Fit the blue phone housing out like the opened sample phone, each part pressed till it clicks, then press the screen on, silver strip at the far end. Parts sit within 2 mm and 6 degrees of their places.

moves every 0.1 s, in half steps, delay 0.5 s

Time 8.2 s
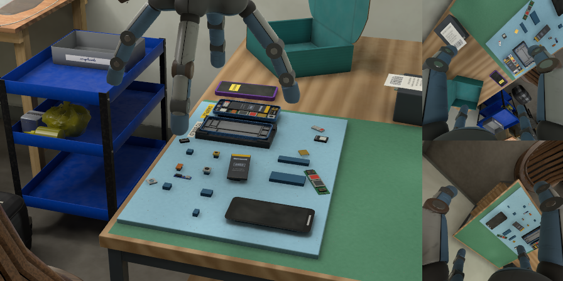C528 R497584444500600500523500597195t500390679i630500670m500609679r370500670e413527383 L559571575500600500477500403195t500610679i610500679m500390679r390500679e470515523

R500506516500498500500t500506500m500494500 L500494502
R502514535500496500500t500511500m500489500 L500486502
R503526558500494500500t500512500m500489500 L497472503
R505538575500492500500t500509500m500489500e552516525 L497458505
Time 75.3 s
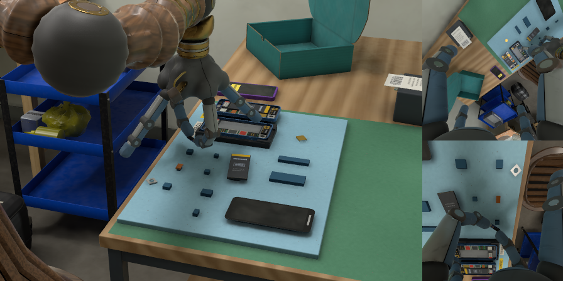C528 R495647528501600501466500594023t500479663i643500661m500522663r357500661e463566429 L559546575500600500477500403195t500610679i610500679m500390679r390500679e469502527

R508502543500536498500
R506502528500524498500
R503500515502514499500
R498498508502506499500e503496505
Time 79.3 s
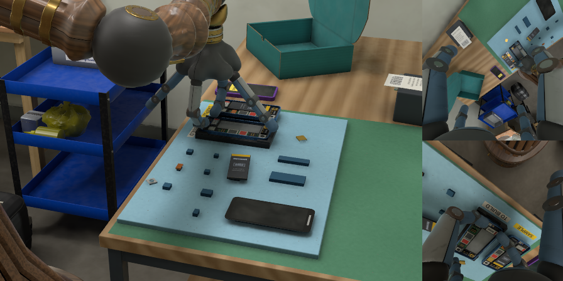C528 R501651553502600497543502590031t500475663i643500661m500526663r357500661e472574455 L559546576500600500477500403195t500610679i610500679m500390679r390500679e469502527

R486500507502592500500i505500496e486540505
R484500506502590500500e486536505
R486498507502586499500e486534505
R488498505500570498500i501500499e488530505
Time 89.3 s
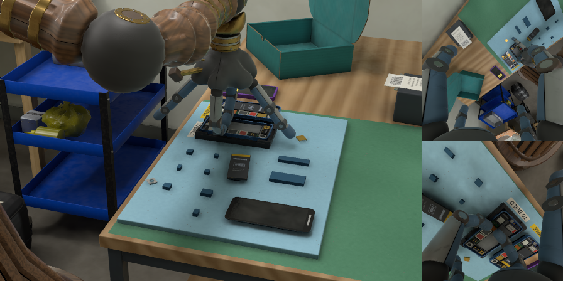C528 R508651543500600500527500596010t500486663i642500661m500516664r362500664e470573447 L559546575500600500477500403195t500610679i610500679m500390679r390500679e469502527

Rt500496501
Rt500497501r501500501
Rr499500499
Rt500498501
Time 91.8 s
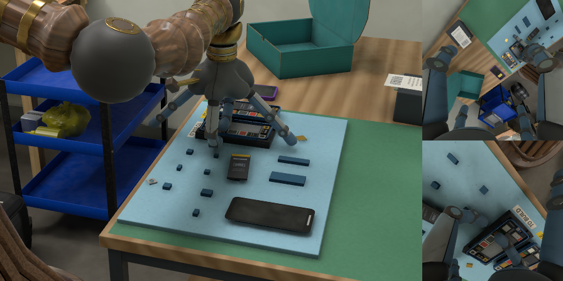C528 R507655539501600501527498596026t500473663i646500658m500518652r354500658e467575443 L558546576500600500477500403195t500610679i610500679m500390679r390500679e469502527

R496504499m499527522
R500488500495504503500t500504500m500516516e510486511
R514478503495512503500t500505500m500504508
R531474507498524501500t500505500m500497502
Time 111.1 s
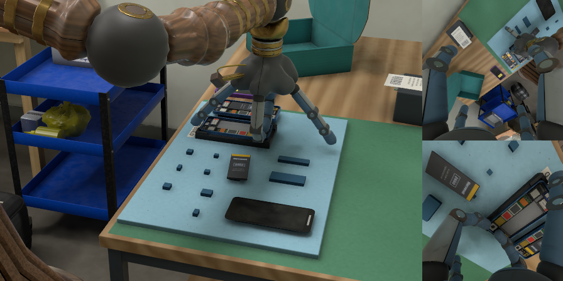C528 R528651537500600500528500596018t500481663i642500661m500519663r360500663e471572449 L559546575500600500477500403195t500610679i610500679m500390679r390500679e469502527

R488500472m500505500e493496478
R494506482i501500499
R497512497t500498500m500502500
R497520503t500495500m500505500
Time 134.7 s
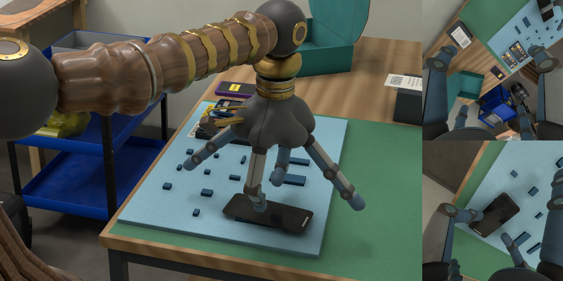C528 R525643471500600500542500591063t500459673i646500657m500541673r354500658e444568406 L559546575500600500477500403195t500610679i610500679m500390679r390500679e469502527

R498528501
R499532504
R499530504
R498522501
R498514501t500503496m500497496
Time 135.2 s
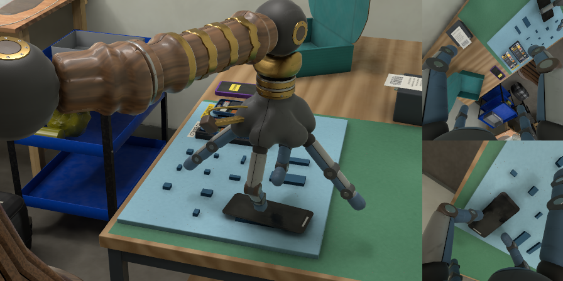C528 R525644471501600500542500591063t500459673i646500657m500541673r354500658e444569406 L559546575500600500477500403195t500610679i610500679m500390679r390500679e469502527

Rt500505493m500495493
Rt500502498m500499499
Rt500502500i497500502m500496499r502500501
Rt500502500i494500505m500497500r505500504
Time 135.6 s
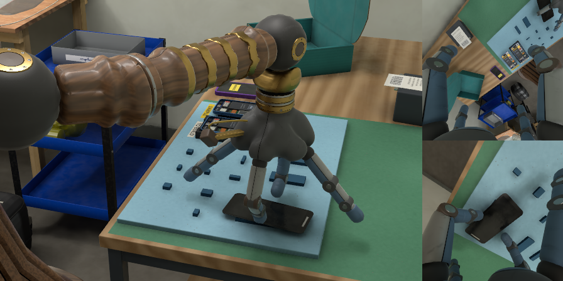C528 R525651472500600500542500591063t500459673i646500657m500541673r354500658e443573407 L559546575500600500477500403195t500610679i610500679m500390679r390500679e469502527

Ri492500506m500496498r506500505
Ri492500506r504500503
Ri492500506
Ri494500505r499500499
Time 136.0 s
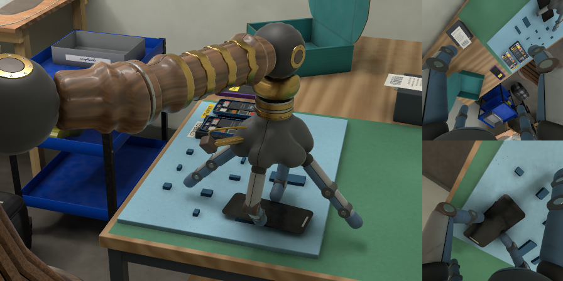C528 R525652471500600500542500591057t500462669i646500657m500539669r354500658e443573407 L559546575500600500477500403195t500610679i610500679m500390679r390500679e469502527

Ri494500504m500496498
R499492504i495500503r497500498
R499486506
R496478518
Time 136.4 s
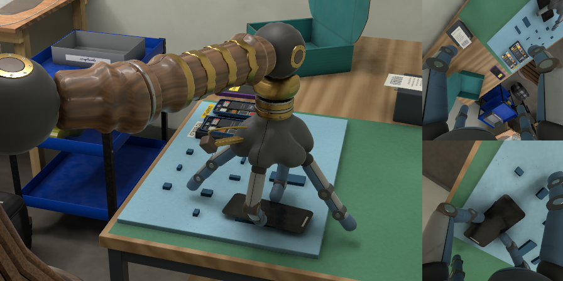C528 R525652471500600500542500591056t500463669i637500664m500538670r365500667e443573407 L559546575500600500477500403195t500610679i610500679m500390679r390500679e469502527

R493472537e519488515
R492474562500496500500e529488525
R488480584500494500500e538494538
R485486599500494502500e544500549
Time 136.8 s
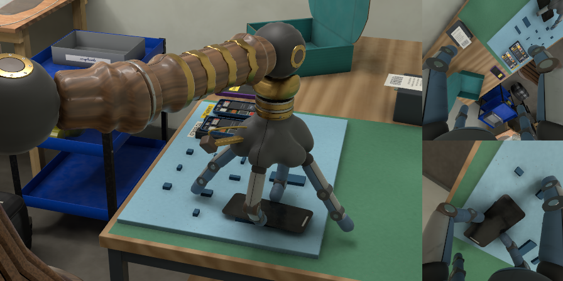C528 R525651472500600500542500591056t500462669i630500669m500538669r366500668e443573407 L559546575500600500477500403195t500610679i610500679m500390679r390500679e469502527

R485490607500494500500e546506558
R484496611500494500500e546508564
R482498611500494500500e546504566
R484498611500494500500e545502570
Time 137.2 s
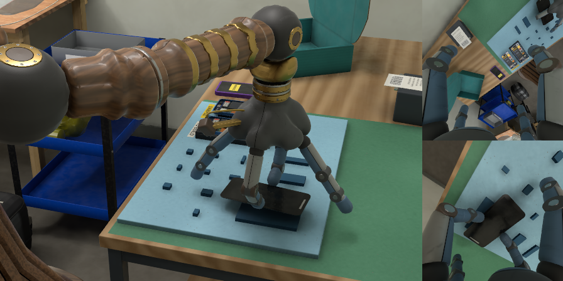C528 R524646481500600500540500591056t500462669i629500670m500538669r364500666e449570411 L558546575500600500477500403195t500610679i610500679m500390679r390500679e469502527

R484498609500494500500e542504574
R484500609502494500500e538506575
R485500607502492499500
R486498593
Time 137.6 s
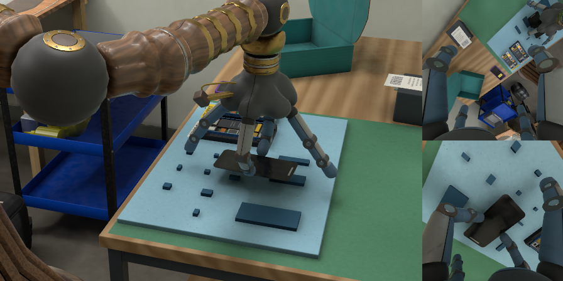C528 R521645505500600500536500593056t500462669i629500670m500538669r364500666e459571425 L559546575500600500477500403195t500610679i610500679m500390679r390500679e469502527

R488498575500496500500
R491498553500496500500
R492498535
R495498519
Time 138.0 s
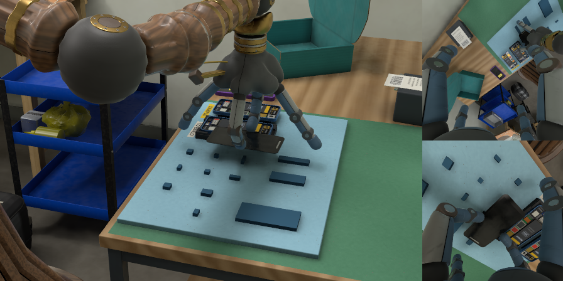C528 R518645530500600500532500595056t500462669i629500670m500538669r364500666e468572441 L559546575500600500477500403195t500610679i610500679m500390679r390500679e469502527

R496498509
hold
hold
hold
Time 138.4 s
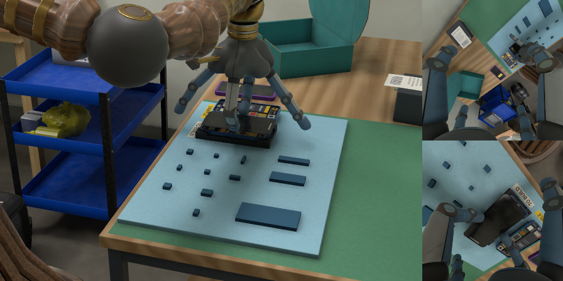C528 R516645545500600499529501596056t500462669i629500670m500538669r364500666e472572452 L559546576500600500477500403195t500610679i610500679m500390679r390500679e469502527

hold
hold
hold
hold
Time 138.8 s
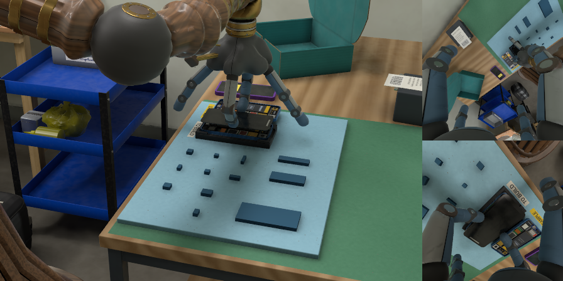C528 R516645547500600500529500596056t500462669i629500670m500538669r364500666e472573453 L559546576500600500477500403195t500610679i610500679m500390679r390500679e469502527

R498498500
R499498498
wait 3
R498508501
R498516501498500500500e502502509
R498514501
R500508502t500503498
R498504500t500501499i504500498m500498499r497500498
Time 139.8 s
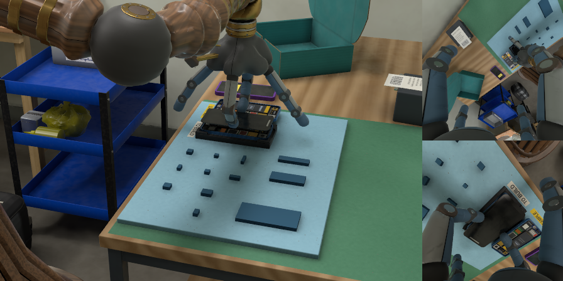C528 R516645546500600500529500596056t500462669i629500670m500538669r364500666e472573452 L559546576500600500477500403195t500610679i610500679m500390679r390500679e469502527

Rt500499502i510500493m500501502r495500496
Rt500497503i515500489m500503503r491500492
Ri513500490m499504503r491500492
Rr495500496
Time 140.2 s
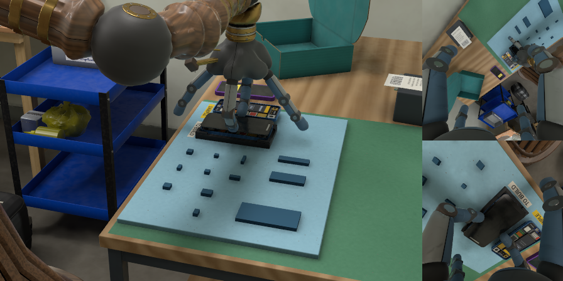C528 R516648546500600499529501596056t500462669i629500670m500538669r364500666e472573453 L559546576500600500477500403195t500610679i610500679m500390679r390500679e469502527

Rr495500496
Rr495500496
Rr498500498
hold
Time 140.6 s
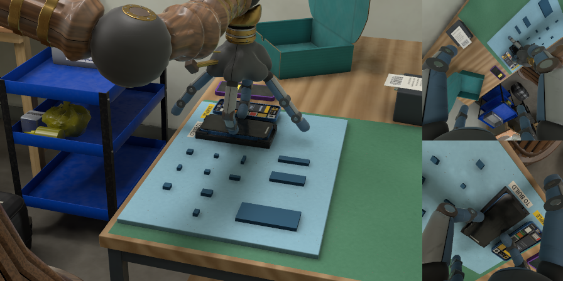C528 R516649546500600499529501596059t500460671i641500662m501539671r360500663e472573453 L559546576500600500477500403195t500610679i610500679m500390679r390500679e469502527

hold
R498488501
R498478500t500498502m500501502
R494484490
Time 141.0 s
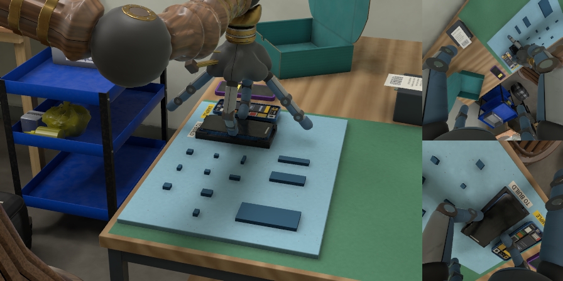C528 R516649546500600499529501596062t500459672i646500657m500541672r355500658e472573453 L559546576500600500477500403195t500610679i610500679m500390679r390500679e469502527

R492494480t500499502
R489498469
R487498460502500500500
R486498464e486502464
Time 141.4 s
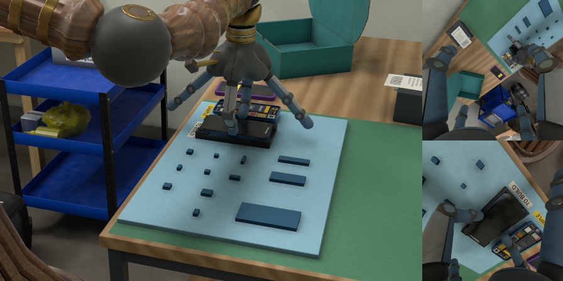C528 R516647546500600499529501596062t500459672i646500657m500541672r354500658e472572453 L559546576500600500477500403195t500610679i610500679m500390679r390500679e469502527

R490500475e491498475
R495506488
R497512497t500497504m500503504
R500518502t500496505m500504505
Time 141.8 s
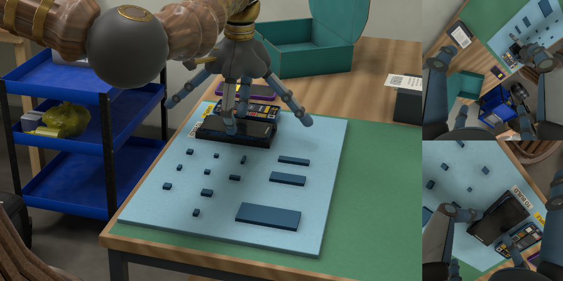C528 R514646541500600499529501596065t500458674i646500657m500542674r354500658e469573446 L559546576500600500477500403195t500610679i610500679m500390679r390500679e469502527

R499520504t500497503m500502503
R497528503t500497501m500508505
R498534500m500512506
R499532498m501515508
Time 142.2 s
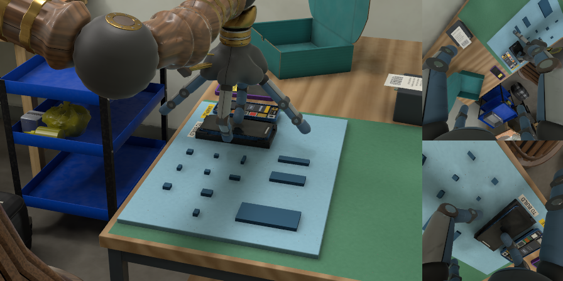C528 R513647536500600500529500596065t500458674i646500657m500542674r354500658e468573443 L559546575500600500477500403195t500610679i610500679m500390679r390500679e469503527

Rm500518510
Rm500521511
Rm500523511
Rm499526512
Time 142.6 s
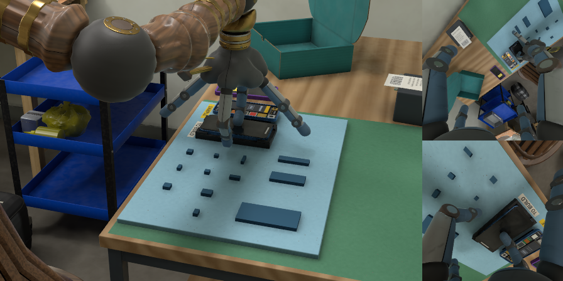C528 R513648538501600502529498596064t500453678i646500657m500537672r354500658e467575442 L558546576500600500477500403195t500610679i610500679m500390679r390500679e469503528

Rm499528512
R494528499m499529512
R496520499m499530511
R496508501m499530510
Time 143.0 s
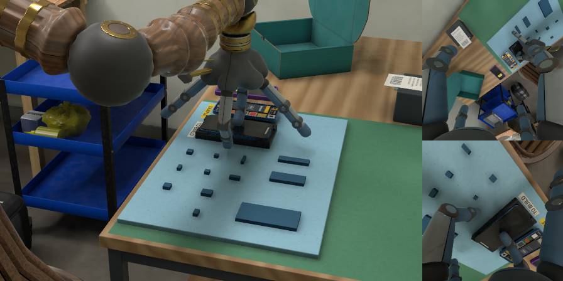C528 R514648538502600504529496596065t500452678i646500657m501537672r354500658e467576442 L558546575500600500477500403195t500610679i610500679m500390679r390500679e470503528

R495494503m498530509
R495482503t500498500m498530506e513478515
R493468496t500492500m499528501e511472507
R489450487t500488500m500513497e504468491
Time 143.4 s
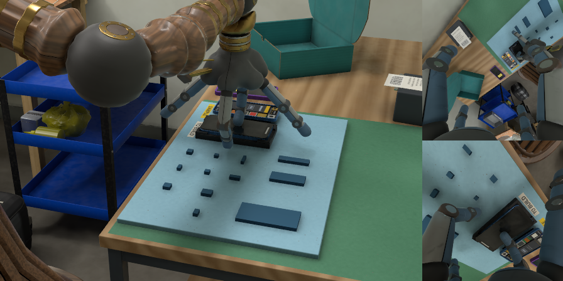C528 R513648537502600504529496596067t500452678i646500657m501539675r354500658e467575441 L558546575500600500477500403195t500610679i610500679m500390679r390500679e470503528

R482432471m501494496
R476426461m501485496
R479440460m501486497
R482460465
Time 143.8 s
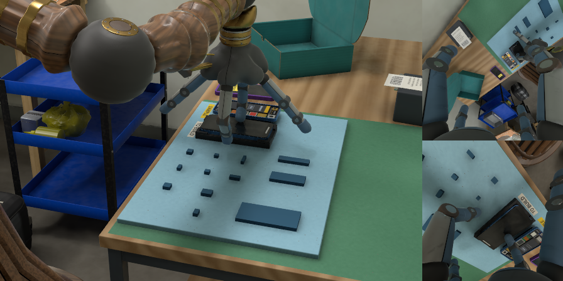C528 R513644536500600501529499596097t500451679i646500657m499568684r354500658e468572441 L559547575500600500477500403195t500610679i610500679m500390679r390500679e469503528

R486480474m500497499
R490494483
R494500492m500499500
R495500497
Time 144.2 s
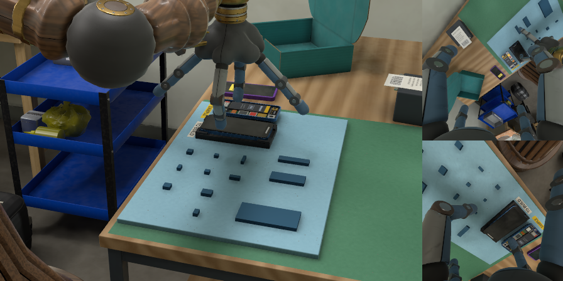C528 R509630530501600500529500596105t500440679i646500657m500565680r354500658e466565434 L558546576500600500477500403195t500610679i610500679m500390679r390500679e469502527

hold
hold
hold
R505510515t500505500m500495500e507504514
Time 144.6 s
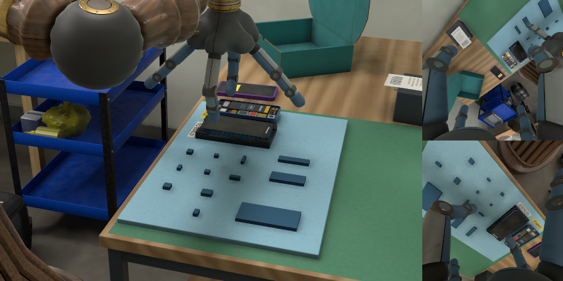C528 R507626524500600500529500596101t500440679i646500657m500560679r354500658e464564430 L559546575500600500477500403195t500610679i610500679m500390679r390500679e469502527

R511524531500502500500t500511500m500489500e514508528
R518540554t500511500m500488500e521516548
R525550568500502500500t500511498m500488498e526524566
R525552570500504500500t500502499m500499500e523524567
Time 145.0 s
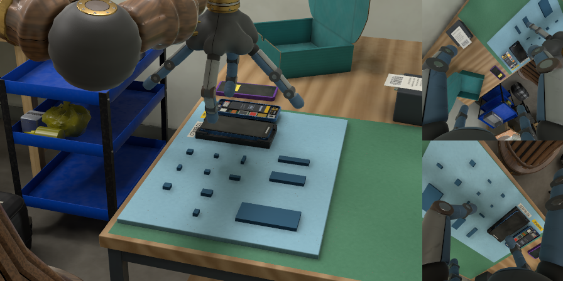C528 R506626524500600500529500596100t500440679i646500657m500560679r354500658e464564430 L559546575500600500477500403195t500610679i610500679m500390679r390500679e469502527

R522546563t500509498i498500502m500487497r503500502
R516534547t500504497i499500500m500496497r500500499
R509522531t500510497i499500501m500486496r501500501
R504512517t500517493i496500503m500477490r504500504
